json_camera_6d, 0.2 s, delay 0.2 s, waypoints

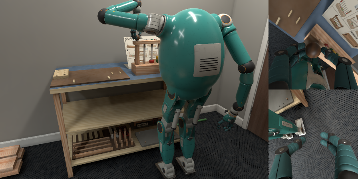R 693 306 1442, -21 79 58, 98 16 13, 39, tips 0 -29 145, 12 28 147, -12 28 147. L 22 -408 1426, 2 93 37, 57 -31 76, 41, tips 0 30 146, 12 -29 146, -12 -28 146. Base. Camera 1237, -1 -93 -37
{"right": {"position": [0.693, 0.306, 1.442], "rotation": [-0.012, -0.592, 0.806, 0.979, 0.159, 0.131], "gripper": 0.039, "thumb": [0.000, -0.029, 0.145], "index": [0.012, 0.028, 0.147], "middle": [-0.012, 0.028, 0.147]}, "left": {"position": [0.022, -0.408, 1.426], "rotation": [-0.821, -0.197, 0.536, 0.571, -0.314, 0.758], "gripper": 0.041, "thumb": [0.000, 0.030, 0.146], "index": [0.012, -0.029, 0.146], "middle": [-0.012, -0.028, 0.146]}, "base": [0.000, 0.000, 0.000]}

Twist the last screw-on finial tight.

{"right": {"position": [0.693, 0.306, 1.442], "rotation": [-0.011, -0.594, 0.804, 0.978, 0.160, 0.131], "gripper": 0.039, "thumb": [0.000, -0.029, 0.145], "index": [0.012, 0.028, 0.146], "middle": [-0.012, 0.028, 0.146]}, "left": {"position": [0.023, -0.409, 1.425], "rotation": [-0.970, 0.102, -0.221, -0.243, -0.352, 0.904], "gripper": 0.042, "thumb": [0.000, 0.030, 0.146], "index": [0.012, -0.030, 0.146], "middle": [-0.012, -0.028, 0.146]}, "base": [0.000, 0.000, 0.000]}
